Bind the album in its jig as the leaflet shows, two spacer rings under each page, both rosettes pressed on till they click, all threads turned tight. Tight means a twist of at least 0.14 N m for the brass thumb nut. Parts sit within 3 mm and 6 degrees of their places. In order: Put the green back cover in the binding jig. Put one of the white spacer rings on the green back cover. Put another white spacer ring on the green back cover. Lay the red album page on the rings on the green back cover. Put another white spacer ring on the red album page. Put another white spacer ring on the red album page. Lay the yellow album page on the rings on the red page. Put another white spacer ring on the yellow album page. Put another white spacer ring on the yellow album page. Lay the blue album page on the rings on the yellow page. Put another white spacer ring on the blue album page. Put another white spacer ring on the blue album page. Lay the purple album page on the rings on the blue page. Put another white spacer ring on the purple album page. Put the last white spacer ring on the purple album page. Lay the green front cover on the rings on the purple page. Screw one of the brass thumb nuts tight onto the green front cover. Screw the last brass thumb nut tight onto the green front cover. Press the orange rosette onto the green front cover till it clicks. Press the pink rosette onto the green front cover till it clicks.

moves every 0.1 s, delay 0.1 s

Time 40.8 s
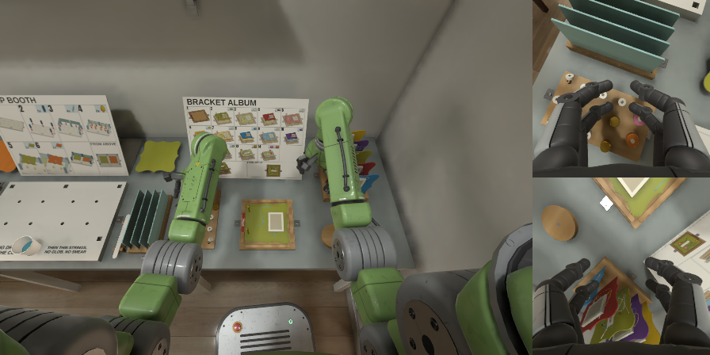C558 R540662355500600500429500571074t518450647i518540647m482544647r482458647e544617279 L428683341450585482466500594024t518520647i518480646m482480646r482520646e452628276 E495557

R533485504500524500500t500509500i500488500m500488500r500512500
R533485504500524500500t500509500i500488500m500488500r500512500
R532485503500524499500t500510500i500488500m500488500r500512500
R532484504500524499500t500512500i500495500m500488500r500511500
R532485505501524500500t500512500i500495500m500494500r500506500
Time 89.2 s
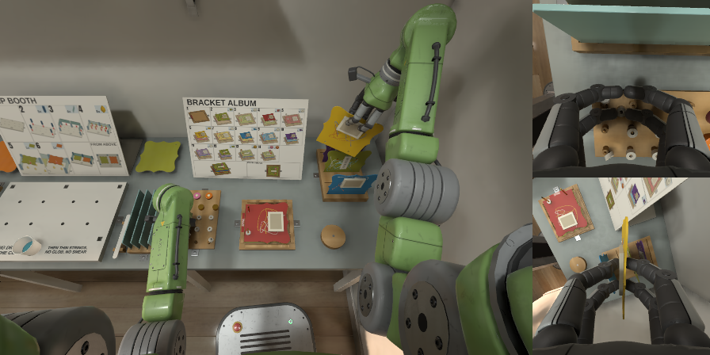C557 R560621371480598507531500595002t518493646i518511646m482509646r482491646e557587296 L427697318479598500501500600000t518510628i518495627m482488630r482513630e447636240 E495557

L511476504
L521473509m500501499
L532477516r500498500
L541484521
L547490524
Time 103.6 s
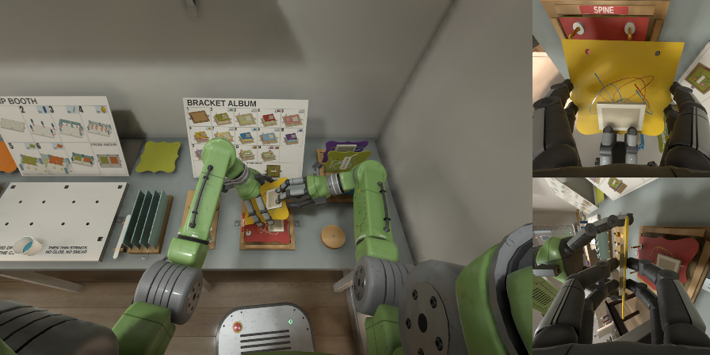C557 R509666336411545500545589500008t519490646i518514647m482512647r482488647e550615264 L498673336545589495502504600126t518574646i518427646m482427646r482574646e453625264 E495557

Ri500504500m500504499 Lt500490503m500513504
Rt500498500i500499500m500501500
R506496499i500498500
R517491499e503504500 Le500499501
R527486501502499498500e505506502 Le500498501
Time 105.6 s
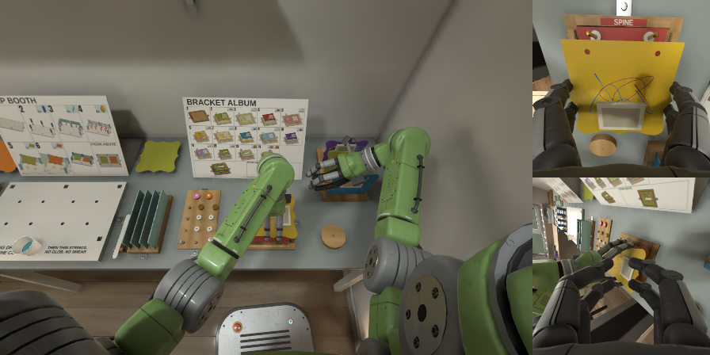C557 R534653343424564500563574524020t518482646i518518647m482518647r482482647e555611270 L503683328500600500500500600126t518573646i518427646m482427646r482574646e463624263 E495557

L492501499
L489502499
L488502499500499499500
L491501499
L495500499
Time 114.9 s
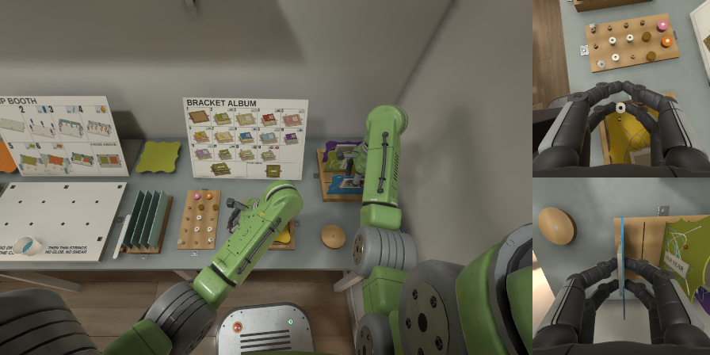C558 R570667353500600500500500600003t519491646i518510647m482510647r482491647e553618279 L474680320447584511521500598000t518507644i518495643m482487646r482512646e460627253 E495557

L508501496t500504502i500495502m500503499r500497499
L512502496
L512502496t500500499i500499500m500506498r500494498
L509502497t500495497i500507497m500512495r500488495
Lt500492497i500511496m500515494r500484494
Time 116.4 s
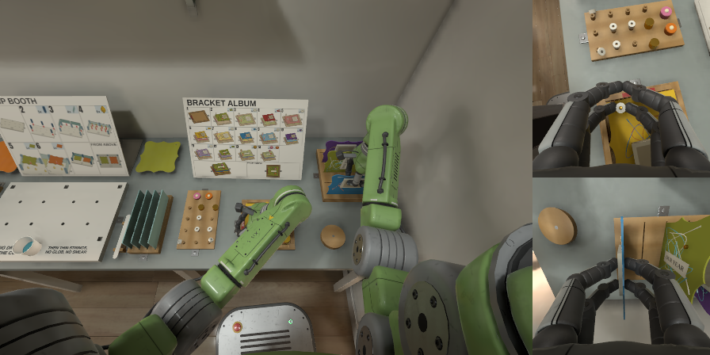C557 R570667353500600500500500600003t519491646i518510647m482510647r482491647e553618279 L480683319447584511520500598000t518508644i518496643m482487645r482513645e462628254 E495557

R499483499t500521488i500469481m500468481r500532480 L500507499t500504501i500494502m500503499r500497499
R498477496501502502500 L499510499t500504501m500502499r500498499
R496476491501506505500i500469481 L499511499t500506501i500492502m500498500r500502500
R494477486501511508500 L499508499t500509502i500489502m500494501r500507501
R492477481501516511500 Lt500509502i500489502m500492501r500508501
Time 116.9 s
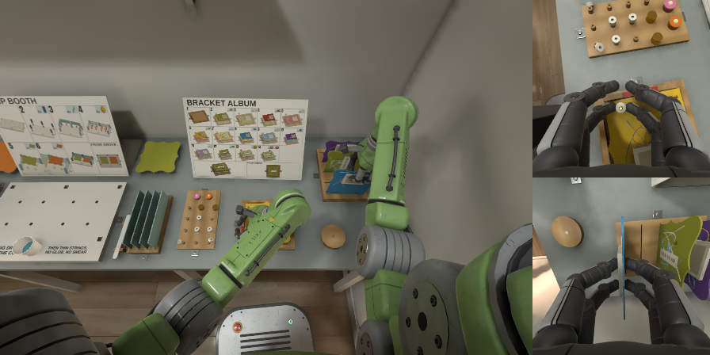C558 R568658351495600502506499600002t519491646i518509646m482509647r482491647e553614278 L480688319447584511520501598010t518514646i518488645m482485646r482515646e462629254 E495557

R491479480501517512500e501490481 Lt500506501i500492501m500492501r500509501
R492483483501514511500e501496485 Lt500503500m500492501r500508501
R495489489501509507500e501499491 Lr500507501
R498496495500504503500 L499501499m500495501r500506501
R498499499 L499494499
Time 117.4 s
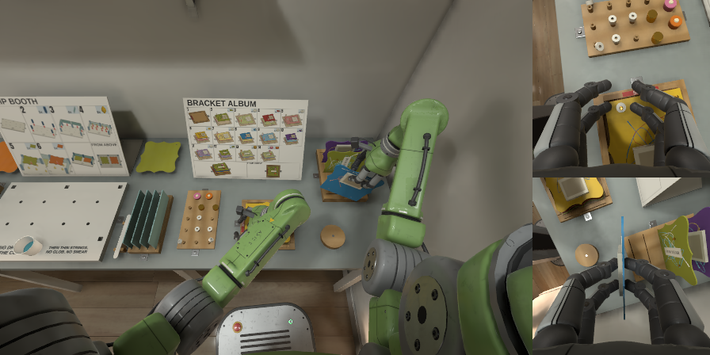C557 R565650344480598508530499595002t519491646i518509646m482509647r482491647e554611270 L480688319447584511520500598028t518522647i518478647m482478646r482522646e462629255 E495557

L499483499
L495476500501502500500m500501500r500499500
L486478499500503500500m500503500r500497500
L472485501500506500500t500498500i500502500m500505500r500494500
L457494503500510500500t500494499i500508498m500508498r500492498
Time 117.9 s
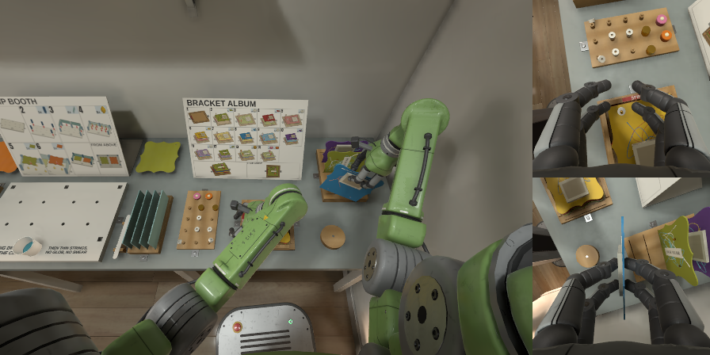C557 R564650344479598507530500595002t519491646i518509646m482509647r482491647e553610269 L476679319448584513524500597028t518522647i518478647m482477647r482524647e460627252 E495557

L448499504500512501500t500498500i500502500m500503500r500497500
R499499499 L446500505500512501500
L447505505500512501500
L450512504501510501500m500499500
L459517503501508501500
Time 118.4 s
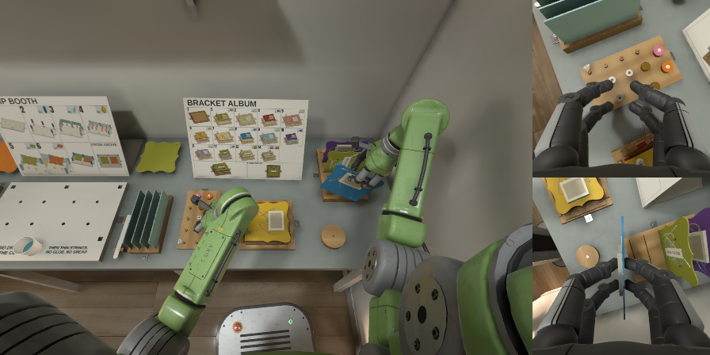C557 R565650344479598507530500595002t519491646i518509646m482509647r482491647e554610269 L449680323452584523544500590023t518519647i518481647m482480647r482520647e448633239 E495557

Re500499500 L469517502501505501500e496510486
L481513501501503501500
L492506500
hold
hold
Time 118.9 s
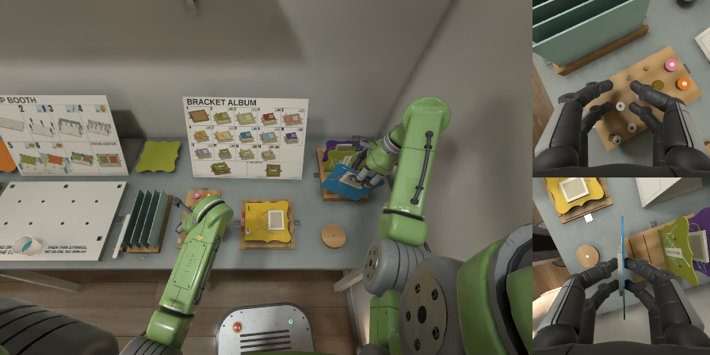C557 R565649344479598507530499595002t519491646i518509646m482509647r482491647e554609269 L437686324453584527550500587023t518520647i518481647m482480647r482520647e446635233 E495557

hold
hold
L500500499
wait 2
L500506499
L500511499t500497500i500503500m500503500r500496500
L499513499t500495500i500505500m500506500r500494500
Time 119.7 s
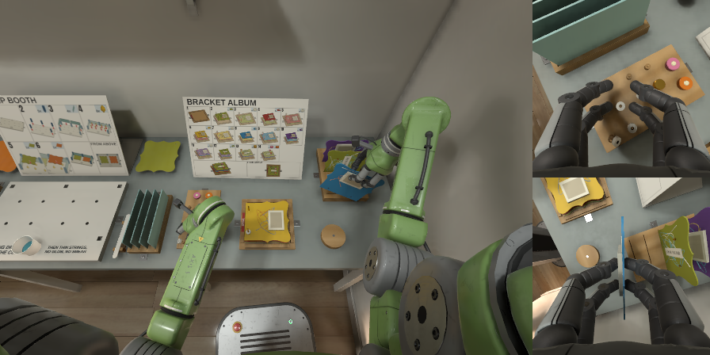C557 R565649344479598507530499595002t519491646i518509646m482509647r482491647e554609269 L437688324453584527550500587023t518519647i518481647m482480647r482520647e446635232 E495557

L499512499t500495500i500506500r500494500
L499508498t500495500i500505500m500506500r500495500
L500502499t500497499i500505498m500505498r500494498
L500500499t500494498i500510496m500510496r500489496
Lt500499500i500501500m500502499r500498499
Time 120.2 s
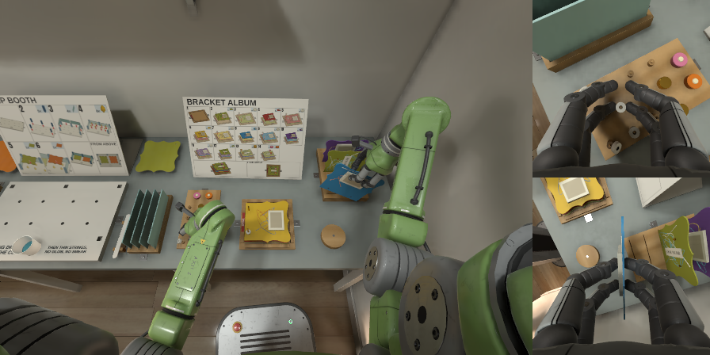C557 R565649344479598507530499595002t519491646i518509646m482509647r482491647e554609269 L437692324453584527550500587007t518512646i518489646m482486647r482514647e446636232 E495557

Lt500501501m500502500r500498500
L500499499i500496502m500503500
L500494499
L501488500m500504499r500497499
L506482503500499500500m500504499r500496499
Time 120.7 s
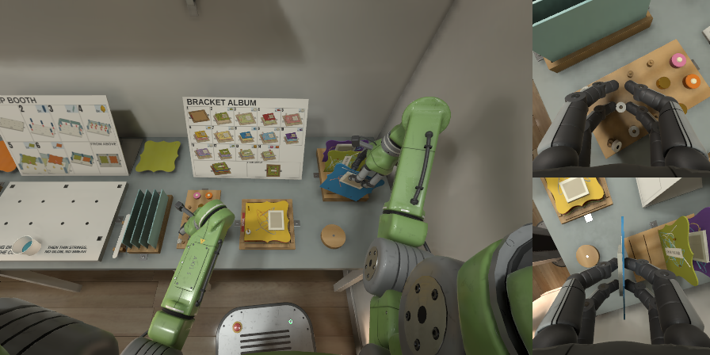C557 R565649344479598507530499595002t519491646i518509646m482509647r482491647e554609269 L437690324453584527550500587007t518512647i518489646m482486647r482514648e446636232 E495557

L514479506500498500500m500505499
L526480511500495500500r500495498
L536484516500491500500
L543490520500489500500m500505498r500494498
L546495521500488499500
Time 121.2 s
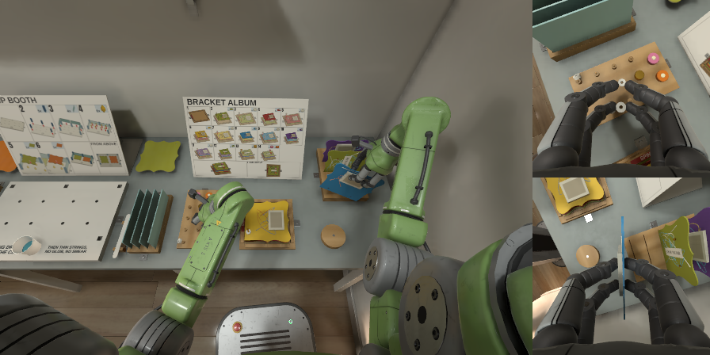C557 R565649344479598507530499595002t519491646i518509646m482509647r482491647e554609270 L450681330450584523541500591007t518512647i518488646m482486648r482514647e450634243 E495557

L546497520500488499500m500506498r500494498
Rt500520489i500469480m500468480 L544496519500489499500m500506498
L535497515500491499500r500493497
L525497510500493499500
L513498504m500507497
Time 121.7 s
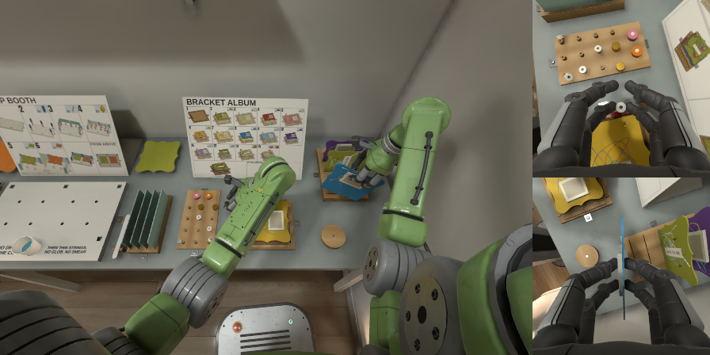C558 R565649344479598507530499595002t519491646i518509646m482509646r482491647e553609269 L472679339446583512523500597007t518512647i518488646m482487647r482513647e464627264 E495557

Lr500493497
hold
Lm500507497r500492497
Lm500508497
L499500500
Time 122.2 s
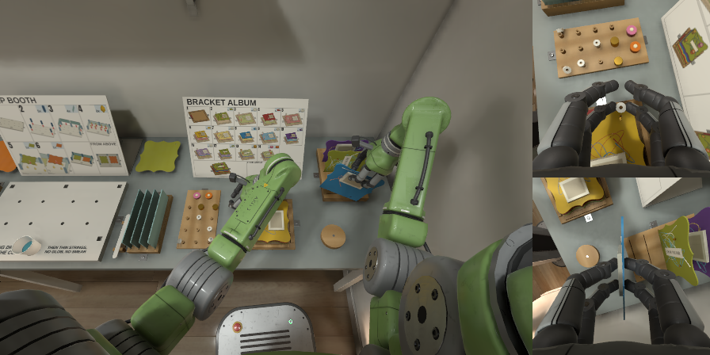C557 R565649344479598507530499595002t519491646i518509646m482509646r482491647e554609269 L475679340447584512521500598007t518512647i518488646m482487647r482513647e467625268 E495557

L502500499
L508501497r500491497
L511502496
L511502497m500509497
L508502497
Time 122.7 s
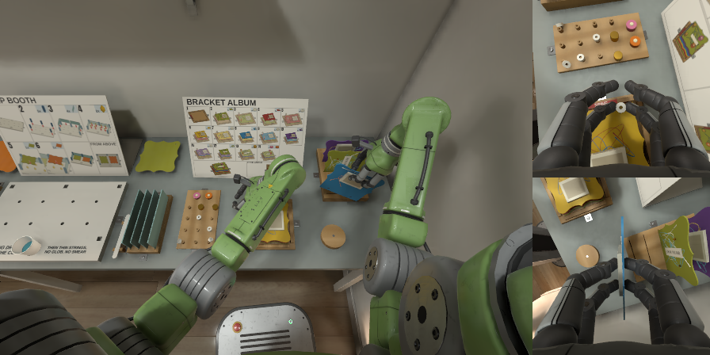C557 R565649344479598507530499595002t519491646i518509646m482509646r482491647e554609269 L478680339447584512521500598007t518512647i518488646m482487647r482513647e468625268 E495557

Lr500490497
L499501499
L499503499m500510497
L499504499m500510496
L499504499r500490496
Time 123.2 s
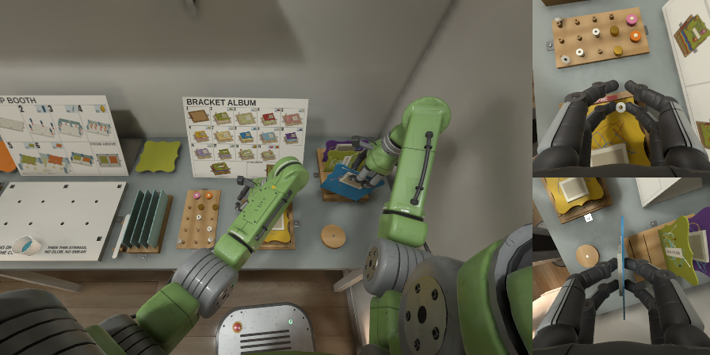C557 R565649344479598507530499595002t519491646i518509646m482509646r482491647e554609269 L480682339447584511521500598007t518512647i518488646m482487647r482513647e469625268 E495557

L499503499r500489496
Lm500510496
L499500499m500511496
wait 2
Lr500488495
hold
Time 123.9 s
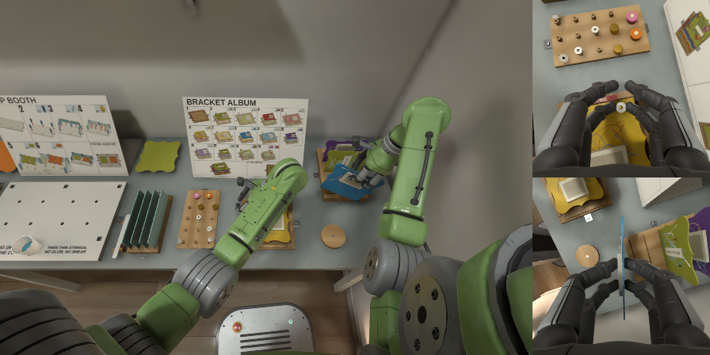C557 R565649344479598507530499595002t519491646i518509646m482509646r482491647e554609269 L480683339447584512521500598007t518512647i518488646m482487647r482513647e469625268 E495557

L499499499
Lm500512495
Lr500488495
hold
hold
L499505499r500487495
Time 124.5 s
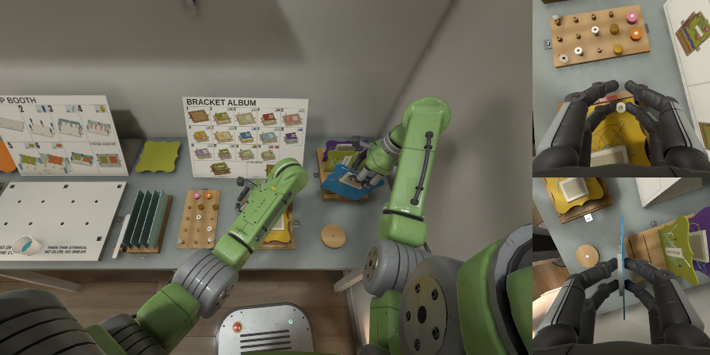C557 R565649344479598507530499595002t519491646i518509646m482509646r482491647e554609269 L479683339447584512521500598007t518512647i518488646m482487647r482513647e469625268 E495557

L499510499t500503500i500497500m500510495r500490495
L499511499t500508500i500491500m500503496r500497495
L499509499t500509500i500490500m500500497r500500496
L499505499t500507500m500498497r500502497
R498499499500501501500 Lm500497499r500503499
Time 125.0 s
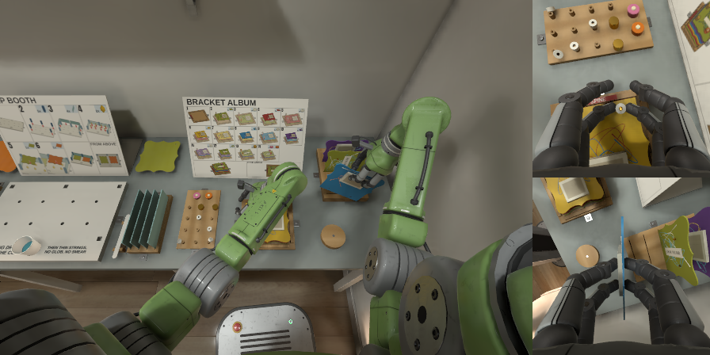C557 R565649344479598507530499595002t519491646i518509646m482509646r482491647e554609269 L479688339447584511521500598024t518520647i518480646m482486644r482514644e469626269 E495557

R493499498497505504500e501498502 Lm500496500r500504500
R488498497495509507500e501496504 Lm500495502r500505502
R483497497493513509500e502496506 Lm500495503r500505503
R479497498491515512500e502496506 L500498499m500496502r500504503e500502500
R477497498490516513500e502497505 L499488498m500497502e499502499
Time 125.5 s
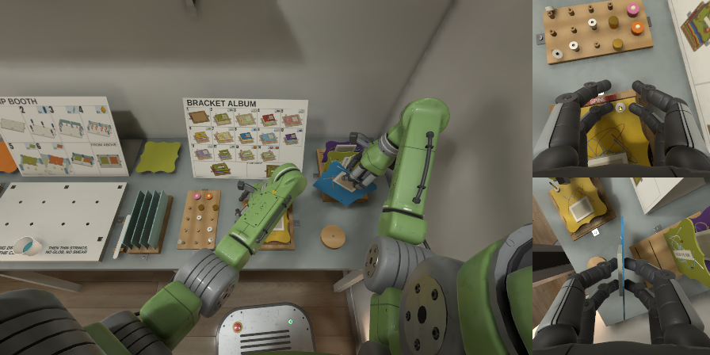C557 R559649343469595503544512589002t519491646i518509646m482509646r482491647e554609270 L479688339447584512521500598028t518522647i518478647m482480645r482520646e469627269 E495557

R477497497490516513500e501500503 L499477499
R478497496491516513500e501501500 L498473499500499497500e500495501
R478498496491517513500 L496474498499498493500t500502500i500497500m500497500r500503500
R477498496490517513500e500507498 L493476498498497486500t500508500i500492500m500492500r500508500
R475499496490516513500e499510498 L491476498498496480500t500513500i500487500m500487500r500513500
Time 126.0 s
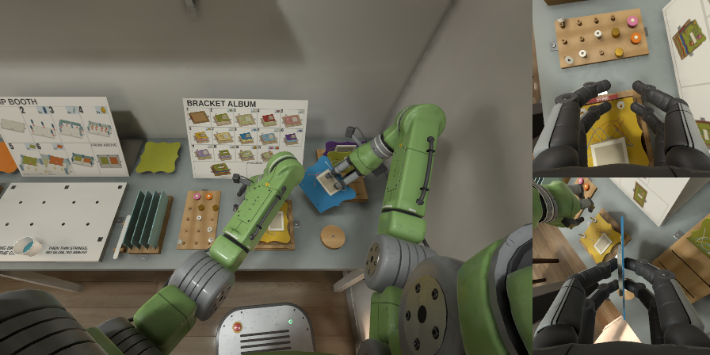C557 R546648342447585499562540567002t519491646i518509646m482509646r482491647e554608271 L479677339454588510519499598031t518524647i518476647m482476647r482524647e467626267 E495557

R473504497489515513500e498508496 L490477498497496477500t500516500i500484500m500484500r500517500e489495497
R470508497487514513500e497509496 L490477498497496477500t500517500i500482500m500482500r500518500
R468510497487514513500 L491479498497495477500t500517500i500481500m500481500r500518500
R466511497487514513500 L496480498497495477500t500517500i500481500m500481500r500518500
R466514496487513513500 L506486497497496477500t500517499i500482499m500482499r500518499
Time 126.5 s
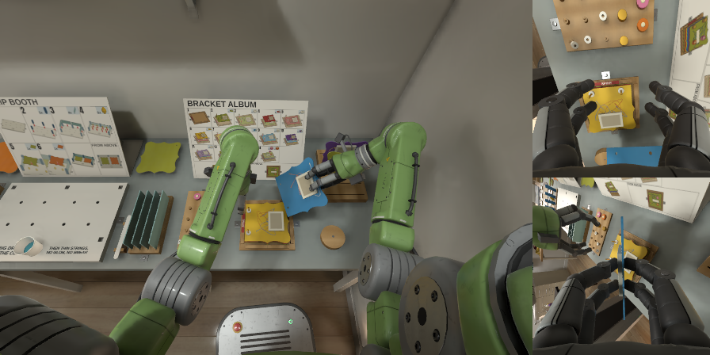C557 R530652341428569498564567537002t519491646i518509646m482509646r482491647e553614268 L476666338494600504510497599082t518550647i518451647m482451647r482549647e457623265 E495557

R467517494487512513500 L517492496497496477500t500516500i500482499m500482499r500518499
R469523492487511514500 L525497497497495477500t500516500i500482499m500483499r500518499
R471528490487509515500 L529499497498495478500t500516497i500483496m500483496r500518496
R477526491490507513500e497518493 L525500497498497482500t500514494i500486494m500486494r500515494e497500496
R484519493494505510500 L518500498499498487500t500510494r500509495e498499498
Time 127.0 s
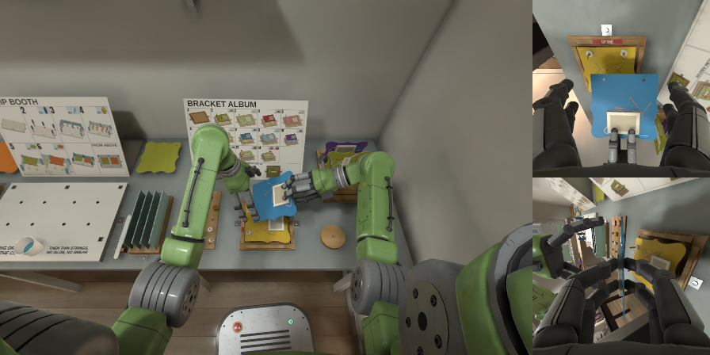C557 R513663337413548499548587505002t519491646i518509646m482509646r482491647e550621264 L488663337534594501502499600126t518577645i518423644m482423645r482577645e453622263 E495557

R491510495497503505500 L510501498499498493500e499501499
hold
L500499499500500499500
hold
hold
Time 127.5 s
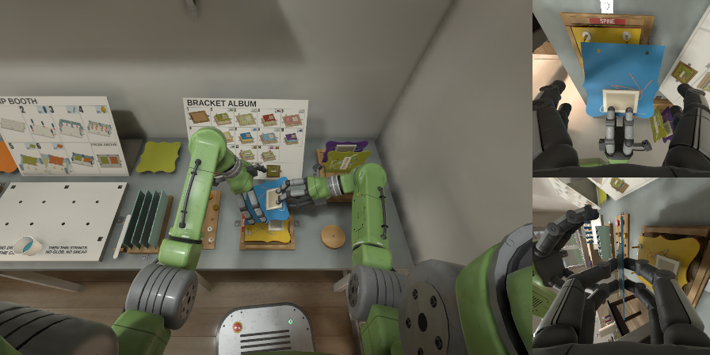C557 R509666336410543500543590500002t519491646i518509646m482509646r482491647e550624262 L492662336543590500500500600126t518584640i518416640m482416641r482584641e452622262 E495557

hold
hold
L505509499501501499500
L510519499501501498500
L510520499501501498500
L508515499501500498500
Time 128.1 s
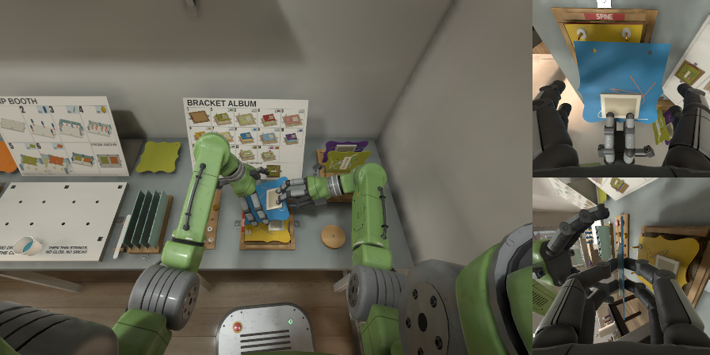C557 R509666336410543500543590500002t519491646i518509646m482509646r482491647e550624262 L495667337544590500501500600126t518584640i518416640m482416641r482584641e452624262 E495557

L506512499
L505510499
L503506499
hold
hold
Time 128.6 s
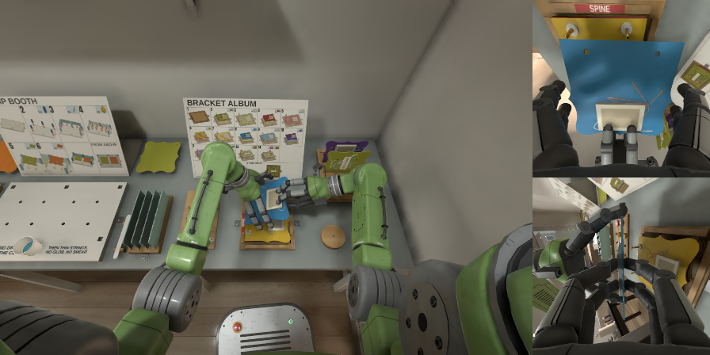C557 R509666336410543500543590500002t519491646i518509646m482509646r482491647e549624262 L498673337545589500501499600126t518584640i518416640m482416641r482584641e453626261 E495557

Lt500497503i500502502m500503502r500497502
Lt500491506i500508505m500508505r500491505
Lt500487506i500512506m500512506r500487506
Lt500488503i500513504m500512504r500488504
Lt500496500i500501500m500501500r500501500
Lt500501500i500505503m500506503r500496502
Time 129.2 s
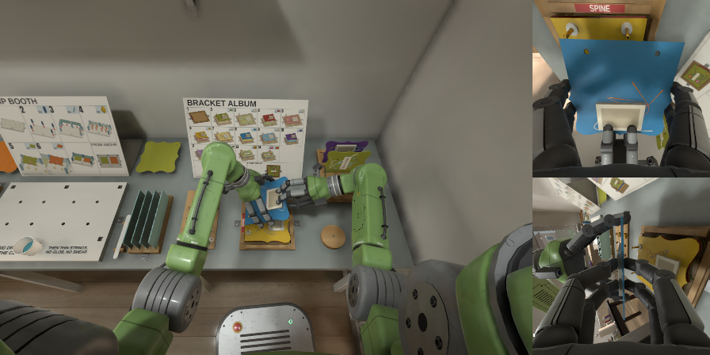C557 R509666336410543500543590500002t519491646i518509646m482509646r482491647e549624262 L498673337545589501501499600126t518573646i518425645m482425645r482574646e453626261 E495557

Lt500496502i500513505m500514505r500487504
Lt500492503i500518506m500518506r500483505
Lt500491503i500515505
Li500514504
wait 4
Rt500510495i500483492m500482492r500517492
Rt500501500i500499500m500499500r500501500
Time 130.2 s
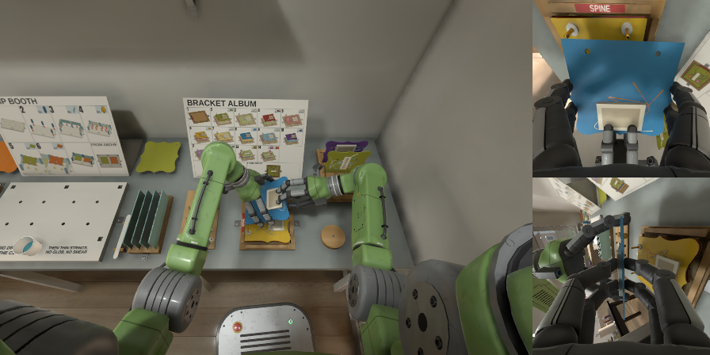C557 R509666336410543500543590500002t519491646i518509646m482509646r482491647e549624262 L498673337545589500501499600126t518574646i518427646m482426646r482574646e453626261 E495557

Rt500499500i500501500m500501500r500499500
Rt500499500i500501500m500501500r500499500
Rt500498499i500501499m500501499r500499499
Rt500498499i500502499m500502499r500498499
Rt500494500i500507500m500507500r500492500
Rm500507500r500493500 Lt500491503i500513504m500515504
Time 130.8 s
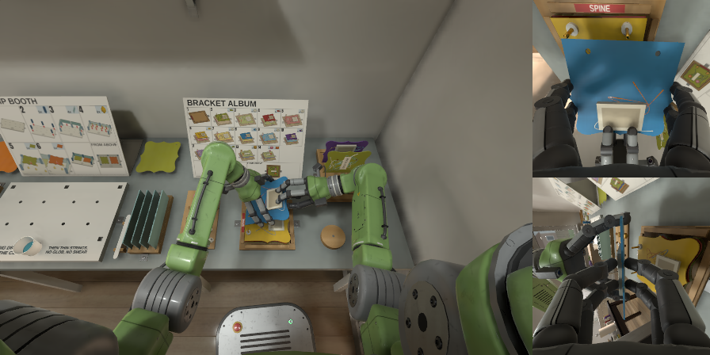C557 R509666336410543500543590500009t519487646i518512646m482513646r482488647e549624262 L498673337545589501501499600126t518574646i518427646m482427646r482574646e453626261 E495557

Rm500504500
hold
R506496499
R518490499
R528485501502499498500
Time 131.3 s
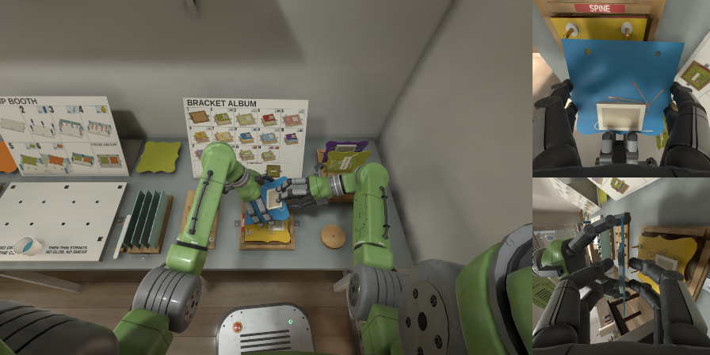C557 R511665336410543500543590500020t518482646i518518646m482518646r482482647e550624262 L498673337545589501501499600126t518574646i518427646m482427646r482574646e453626261 E495557

R533482505505496494500
R534480509508494489500 L501501497500500503500
R532481511511493486500 L503506494500500508500
R526483511511492486500 L506510491500500513500
R519487509509494489500 L508514488500500518500
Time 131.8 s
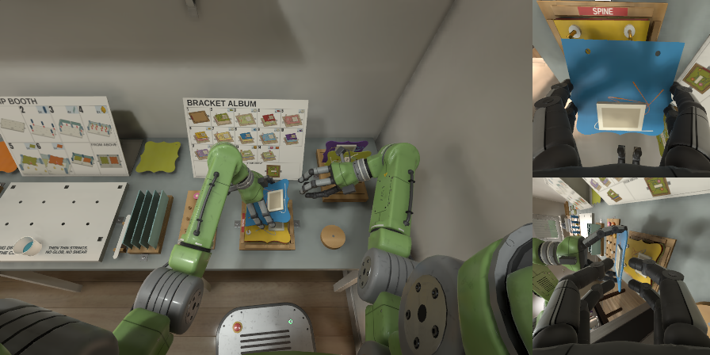C557 R529656340418557500556581516020t519482646i518518646m482518646r482482647e554618267 L499675335538592500501499600126t518574646i518427646m482427646r482574646e454626261 E495557

R512492505505496493500 L509515487500499520500
R505496501502498496500 L509516487500499520500
L508513489500500517500t500490503i500512503m500514504
L506510491500500513500
R499499499 L503506494500500508500
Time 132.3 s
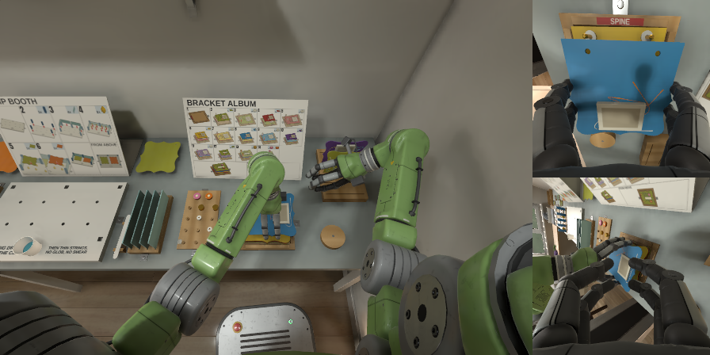C557 R533654342424565500563574524020t519482646i518518646m482518646r482482647e555615270 L503684329503600500500500600126t518574646i518426646m482426646r482574646e462625262 E495557

L501502497
hold
hold
L494500499500499500500
L489502499
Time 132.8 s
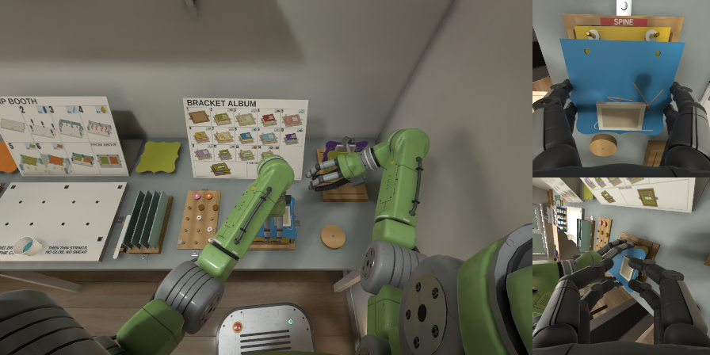C557 R534654343424565500563574524020t519482646i518518646m482518646r482482647e555615270 L503684328500600500500500600126t518574646i518426646m482426646r482574646e463625262 E495557

L488502500501499500500
L489502500501499499500
L493501499
hold
hold
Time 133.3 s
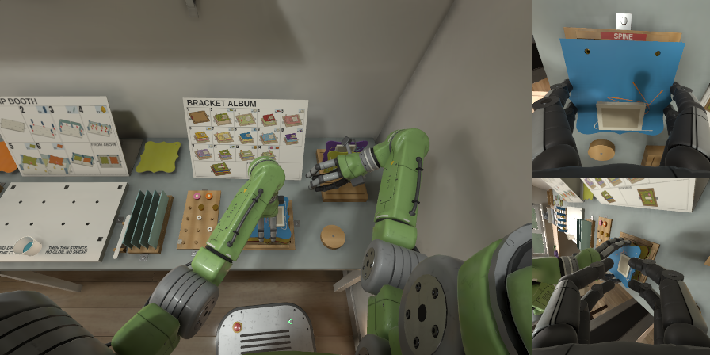C557 R534654343424564500563574524020t519482646i518518646m482518646r482482647e555615270 L498685329501600501498499600126t518574646i518426646m482426646r482574646e460626261 E495557

L500502499
L499504499
L499504499
L499503499499500500500
L500504499
L500504500
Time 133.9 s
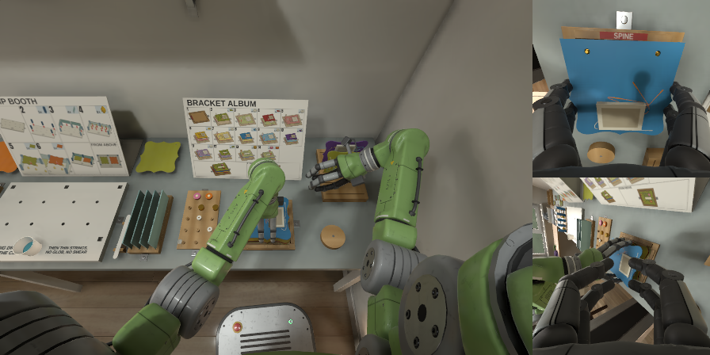C557 R534654343424564500563574524020t519482646i518518646m482518646r482482647e555615270 L498687329501600500498500600126t518574646i518426646m482426646r482574646e460627261 E495557

hold
hold
hold
R507496501504497495500 L499506499t500493502i500508503m500509503r500490503
R516492503507493490500 L499511499t500498501i500502501m500502501r500498501
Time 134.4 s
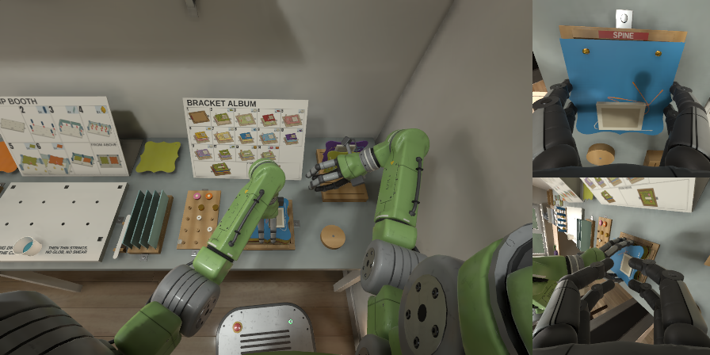C557 R534654343424565500563574525020t518482646i518518646m482518646r482482647e555615271 L498689329501600500498500600126t518574646i518426646m482426646r482573646e461627261 E495557

R523489505509490485500 L499508499t500501500i500499500m500499500r500501500
R526488507510488483500 Lt500502500i500499500m500499500r500502500
R525490511510486483500 Lt500502500i500499500m500499500r500502500
R523492515509484484500 Lt500502499i500498499m500498499r500502499
R519496520508481486500e504488526 Lt500505497i500494497m500495497r500505497
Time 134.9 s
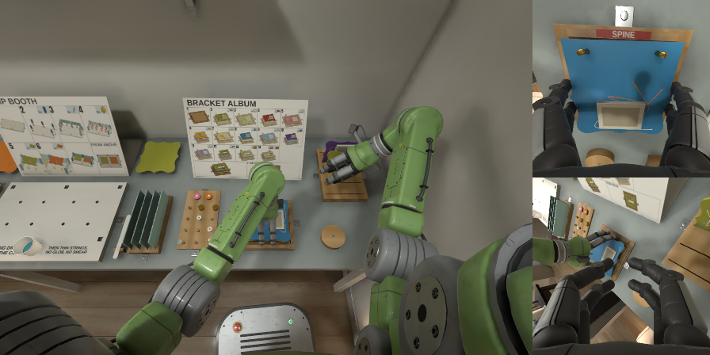C557 R546649347443582499572551548020t519482646i518518646m482518646r482482647e556610276 L498692329501600500498500600126t518576646i518424645m482424645r482576646e460628261 E495557

R515498525507479488500e504486531 L499498499t500507495i500492495m500493495r500507495
R513499527507479489500e503486531 L499487499m500494496r500506496e500500500
R513500527507479489500e501488529 L498475499500499501500t500503498i500497498e501493501
R513500526507479488500e500491528 L494471498500498503500e501493502
R513499526507479488500 L486474496499495506500t500492505i500502501m500502501r500498501
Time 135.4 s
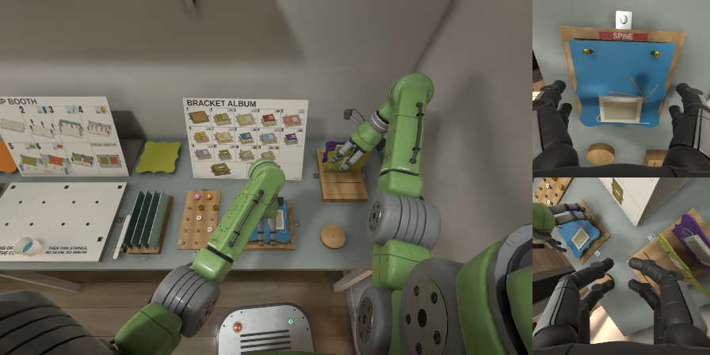C558 R556650360464593492556528578020t519482646i518518646m482518646r482482647e558604291 L498687328500600500498500600126t518583641i518416641m482417641r482583641e460627261 E495557

R513500526507479489500 L470484493497490511500t500486506i500508505m500507505r500492505
R513499527508479489500 L456492492495486516500i500511506m500511506r500489506e497485502
R513500527508479489500 L450497492495484519500t500493502i500511505m500511505r500489505
R512501527507479489500e497499518 L449498492495484519500i500511502m500512502r500489502e500494504
R512504526507480490500 L449500491495484519500i500511500m500511500r500488500
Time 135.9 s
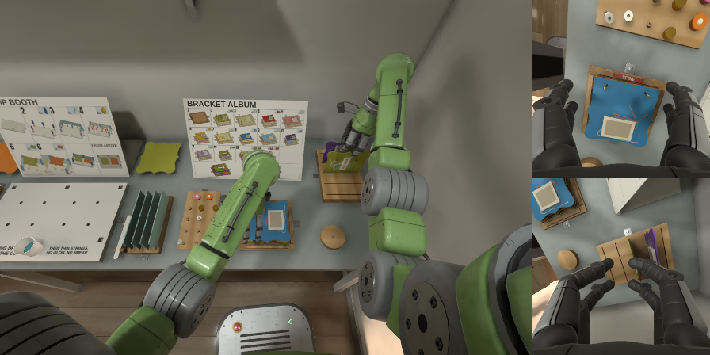C558 R565650375486599494524510597020t519482646i518518646m482518646r482481647e558604305 L481679326479597493478502598126t518570647i518426646m482426646r482574646e459622261 E495557

R510507526506483491500 L449502492495484518500t500498500i500512500m500512500r500489500e497492508
R506512522505490494500 L452510492495487516500t500495500i500512500m500512500r500489500e496495508
R502516517503496497500 L456518493496490512500t500490500i500512500m500512500r500489500
R500512509 L465518494497493508500t500490500i500512500m500512500r500489500
L475514496498496505500t500491500i500512500m500512500r500489500
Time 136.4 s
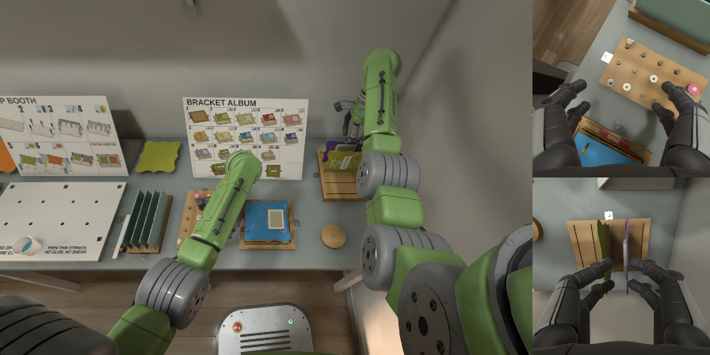C558 R570654388500600499500501600020t519482646i518518646m482518646r482481647e557602313 L454682321456587477453500589102t518563647i518445647m482445647r482555647e456620263 E495557

L486509496499498503500t500492500i500512500m500512500r500489500
Lt500492500i500512500m500512500r500489500
Lt500491500i500512500m500512500r500488500
R499500499 Lt500490500i500512500m500512500r500488500
Lt500490500i500512500m500512500r500488500
